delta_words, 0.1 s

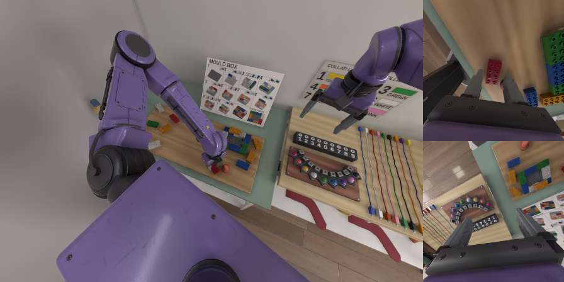R 344 349 283, 0 100 0, -79 0 62, 94. L 10 640 252, 0 100 0, 84 0 54, 45. Base. Head 38 59. Camera 704, 0 86 51, 100 0 0

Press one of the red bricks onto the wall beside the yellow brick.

R right 0 L left 1 down 2 near 1 cw 1 B500500500
